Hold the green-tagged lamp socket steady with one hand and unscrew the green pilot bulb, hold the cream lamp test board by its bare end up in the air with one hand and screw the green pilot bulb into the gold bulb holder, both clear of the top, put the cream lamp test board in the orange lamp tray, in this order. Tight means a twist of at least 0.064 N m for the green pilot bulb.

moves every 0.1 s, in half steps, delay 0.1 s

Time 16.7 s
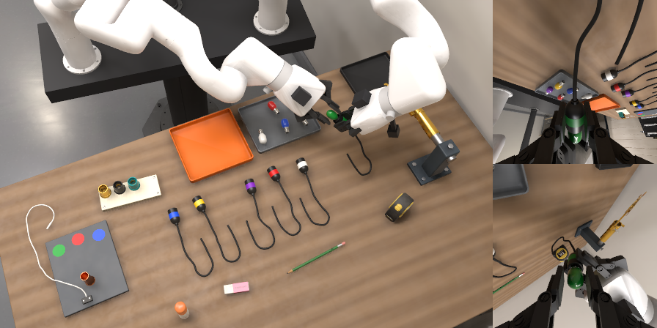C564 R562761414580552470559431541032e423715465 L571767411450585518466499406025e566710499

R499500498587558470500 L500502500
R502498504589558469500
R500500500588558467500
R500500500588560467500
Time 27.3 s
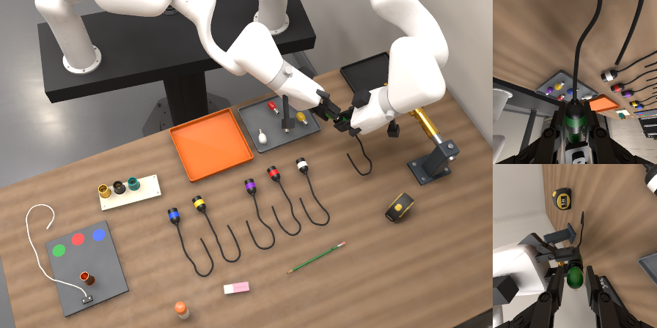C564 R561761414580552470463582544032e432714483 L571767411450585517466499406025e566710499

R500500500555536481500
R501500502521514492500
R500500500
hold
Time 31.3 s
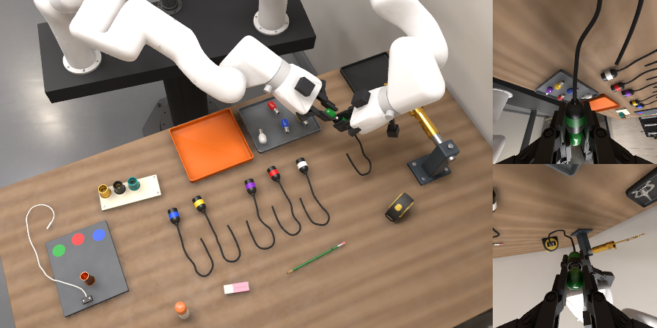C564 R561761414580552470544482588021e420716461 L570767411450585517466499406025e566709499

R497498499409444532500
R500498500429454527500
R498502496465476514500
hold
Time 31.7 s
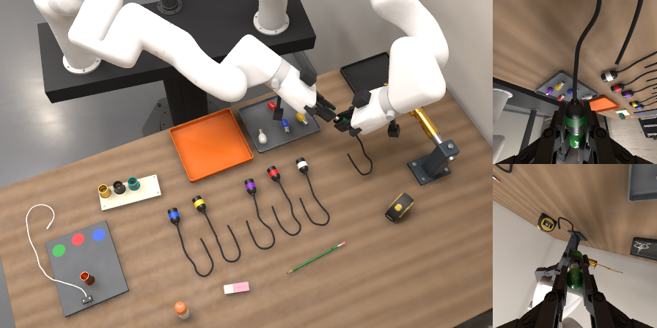C564 R560761414580552470509539592021e419717458 L571767411450585517466499406025e566710499

hold
R501500502
R498500501
R489492505
R477484508
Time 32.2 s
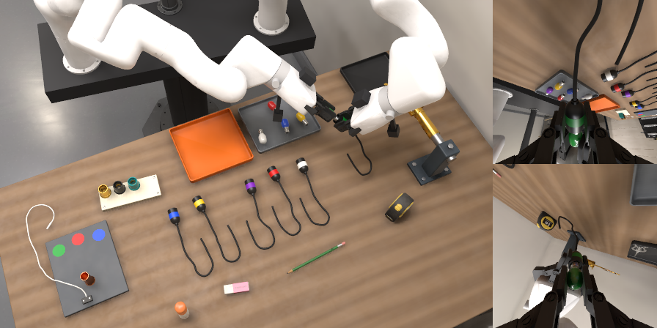C564 R560761414580552470508540591021e418718457 L571767411450585517466499406025e566709499

R468476511
R460478514
R447474514503502501500
R430466511506504504500 L501502497499502498500
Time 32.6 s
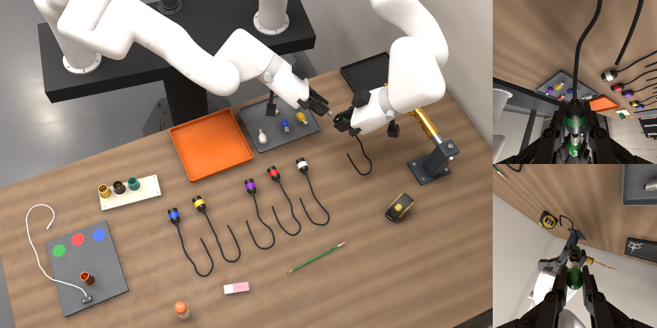C564 R554757417580551470508540591021e414710459 L571767411450585517466499406025e566710499

R407474495517508508500 L504514485493508490500
R388492478527514511500e395458474 L505530469485512478500e490490502
R376504461535518514500e382478456 L506544457480518467500
R374502462538520515500e377492454 L512550450478520462500
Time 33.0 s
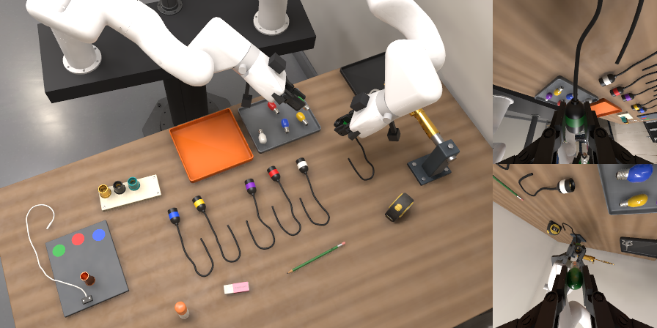C564 R537752416576557470513531594021e399699460 L571770408456589516462497408025e565709498

R376496461538522515500e381500463 L511552448478522457500
R374498458537526518500e388504473 L513554448478524457500
R373500456537526518500e402504489 L511552453482522462500
R370498455535528519500e405508492 L511556462485518469500
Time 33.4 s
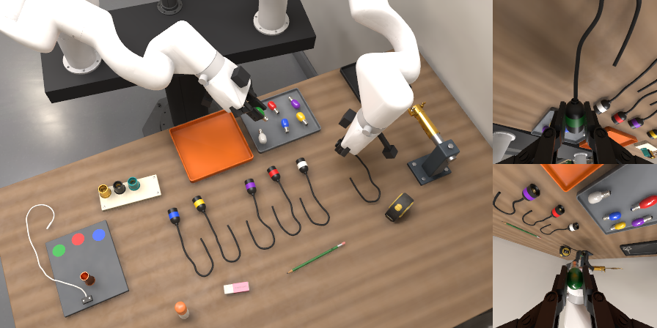C564 R511753408565571475527509596021e375697454 L573780398483598506447497415025e561707498

R371500457534530520500e415510498 L505560478491510480500
R371498457532532520500e427504510 L504560489495504489500
R371498457531532519500e441496521 L501552497
R370500455531532519500 L498538501
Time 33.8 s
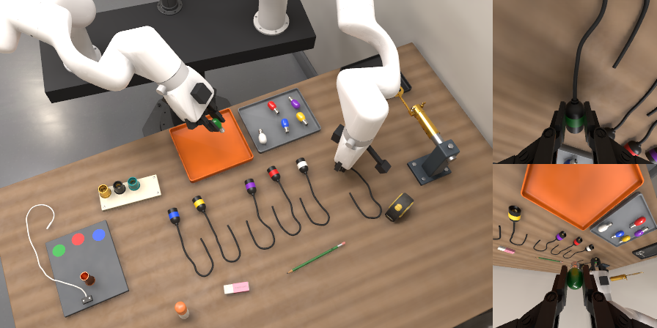C564 R485753400551583480547492588021e358698455 L575791393499600501440500420025e559708496

R369500456529534519500 L501516502
R369498456528534522500
R371498457525534524500
R373496456522536523500
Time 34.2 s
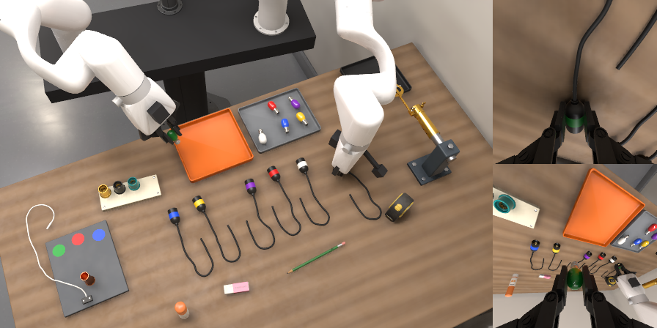C564 R458753391536592487568484572021e349696460 L575796393499600500440500420025e559709495

R371498457520536524500
R368498454520538524500
R370496455517538523500
R378498458515536522500
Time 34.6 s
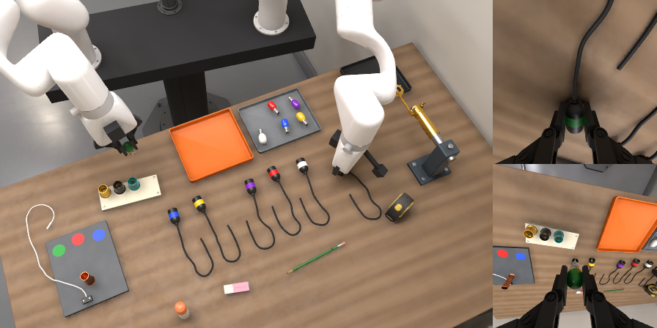C564 R432753383519598493586487550021e347694464 L575796393499600500440500420025e559709495

R405498467511528519500
R434498478507520514500
R466496489504510509500
hold
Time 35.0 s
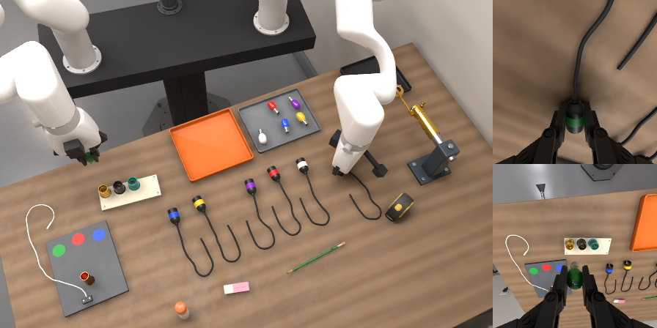C564 R412753376506600499595495530021e349693465 L575796393499600500440500420025e559709495

R496500497
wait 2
L500500500
hold
L500500500500500500517
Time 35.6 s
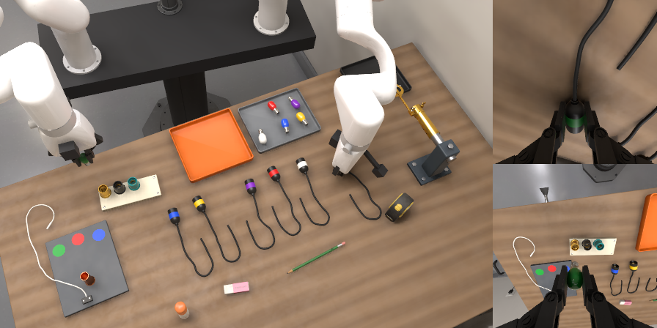C564 R411753376504600500596496529021e349693465 L575796393499600500440500420025e559709495

hold
hold
hold
hold
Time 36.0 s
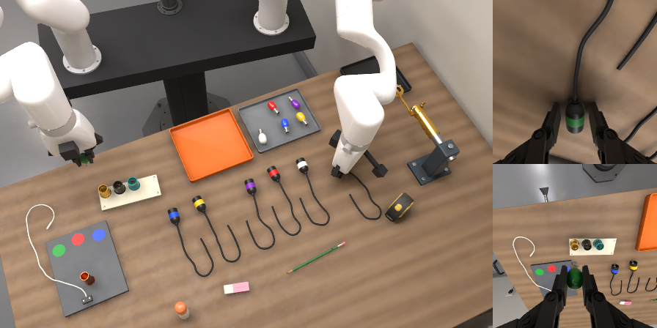C564 R411753376504600500596496529021e349693465 L575796393499600500440500420042e559709495

hold
L500486500
L499458498
L485434496498496501500
L460426495498492505500
L425446491500486509500
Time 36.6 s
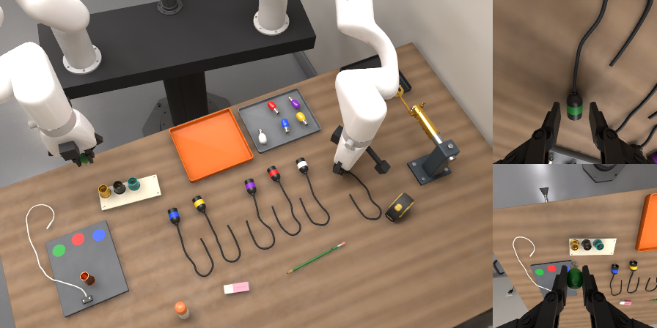C564 R411753376504600500596496529021e349693465 L574789392499600500441499420042e558706496

L396466485499478512500
L371488484500472513500
L364500484500470513500
L364500483498470514500
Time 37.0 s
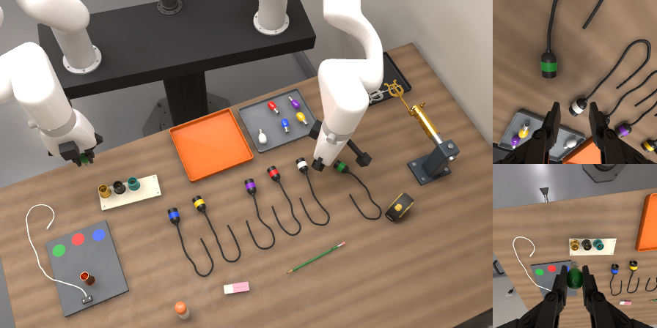C564 R411753376504600500596496529021e349693465 L554781390491600498452494412042e552703497

L359498483499470516500e474496492
L362502483501470515500e475502490
L364502483501470515500
L359498483501472517500
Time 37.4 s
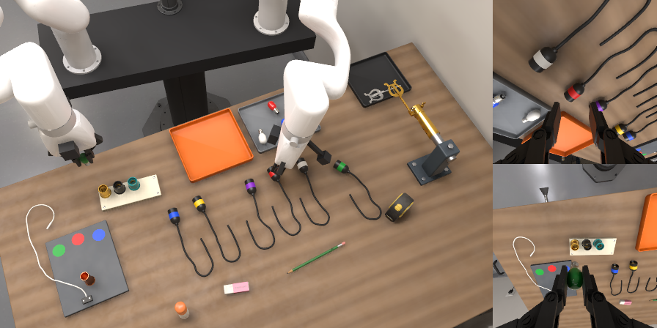C564 R411753376504600500596496529021e349693465 L527781387482598495474491404042e546702495

L364498483501472517500
L366502484503470516500
L362500483503472516500
L361498482503472516500
